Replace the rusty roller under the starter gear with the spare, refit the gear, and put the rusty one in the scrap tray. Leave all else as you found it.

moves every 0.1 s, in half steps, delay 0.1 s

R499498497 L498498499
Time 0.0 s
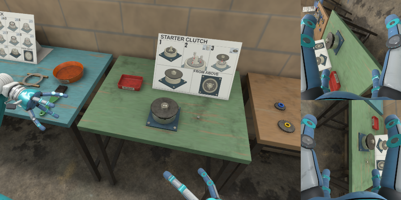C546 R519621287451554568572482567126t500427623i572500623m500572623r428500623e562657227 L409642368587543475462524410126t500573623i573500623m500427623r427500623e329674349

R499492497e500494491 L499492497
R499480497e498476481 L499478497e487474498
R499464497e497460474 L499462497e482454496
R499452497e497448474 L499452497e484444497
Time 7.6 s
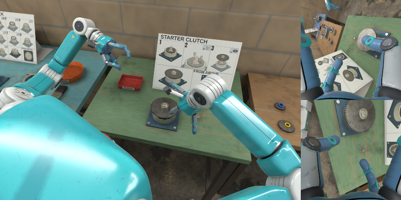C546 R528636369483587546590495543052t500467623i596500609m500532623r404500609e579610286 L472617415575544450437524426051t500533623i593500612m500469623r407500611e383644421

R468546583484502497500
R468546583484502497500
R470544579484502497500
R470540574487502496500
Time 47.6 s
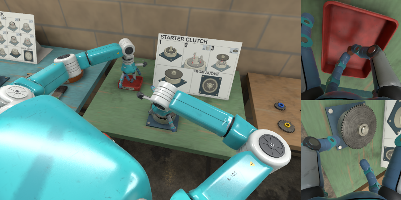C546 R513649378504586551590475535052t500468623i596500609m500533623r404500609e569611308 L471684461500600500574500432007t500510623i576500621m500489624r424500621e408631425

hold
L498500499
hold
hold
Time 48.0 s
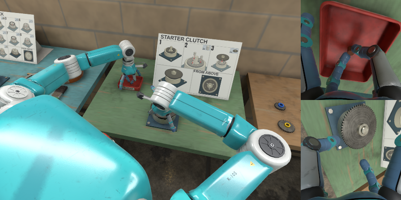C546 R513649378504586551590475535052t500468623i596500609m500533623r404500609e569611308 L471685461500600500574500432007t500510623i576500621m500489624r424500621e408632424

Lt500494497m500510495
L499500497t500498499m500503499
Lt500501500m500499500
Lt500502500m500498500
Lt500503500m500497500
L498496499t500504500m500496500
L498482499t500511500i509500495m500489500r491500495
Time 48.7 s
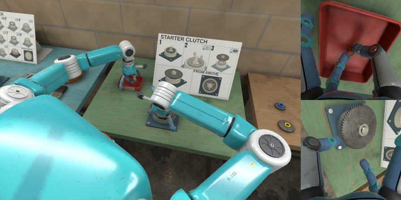C546 R513649378504586551590475535052t500468623i596500609m500533623r404500609e569611308 L471686461500600500574500432012t500512623i576500621m500487624r424500621e408632424

L500468500t500510500i514500492r486500492
L501448498
L498430495501500498500i512500492r488500492
L493418488510500494500i509500494r491500494
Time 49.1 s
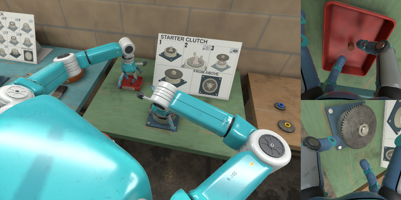C546 R513649378504586551590475535052t500468623i596500609m500533623r404500609e569611308 L471677461500600500574500432032t500523623i588500615m500477624r412500615e407628426

L485420477517500488500e446486509
L479432470523498485500
L477446464527498482500i501500499r499500499
L476452462528500478500
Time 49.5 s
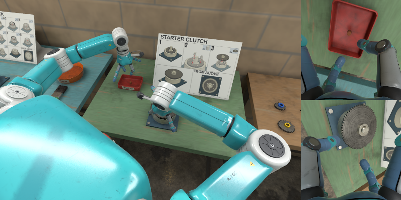C546 R513649378504586551590475535052t500468623i596500609m500533623r404500609e569611308 L468663457508599512574502433034t500523623i596500609m500476624r404500609e397625427

L476454462528502478500
L478456463528500480500
L481460466524500483500
L485470472518500486500
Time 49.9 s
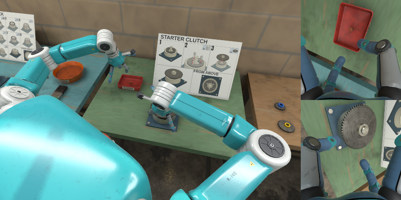C546 R513649378504586551590475535052t500468623i596500609m500533623r404500609e569611308 L464653450524591534575505434034t500523623i596500609m500476624r404500609e382624426

L491480482512500490500
L495490491
hold
hold
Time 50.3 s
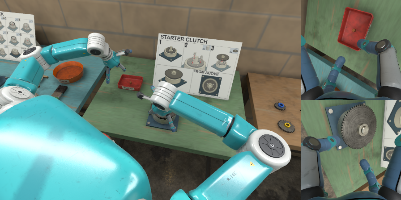C546 R513649378504586551590475535052t500468623i596500609m500533623r404500609e569611308 L462649446531585542575506434034t500523623i596500609m500476624r404500609e376623425

hold
hold
hold
hold
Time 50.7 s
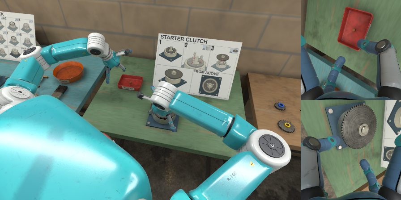C546 R513649378504586551590475535052t500468623i596500609m500533623r404500609e569611308 L462649446530585542575506434034t500523623i596500609m500476624r404500609e376623425

hold
hold
hold
hold
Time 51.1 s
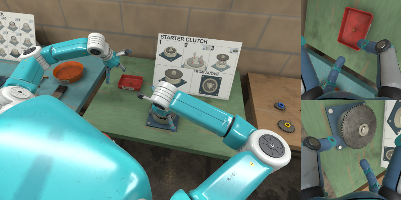C546 R513649378504586551590475535052t500468623i596500609m500533623r404500609e569611308 L462649446530586542575506434034t500523623i596500609m500476624r404500609e376623425

done
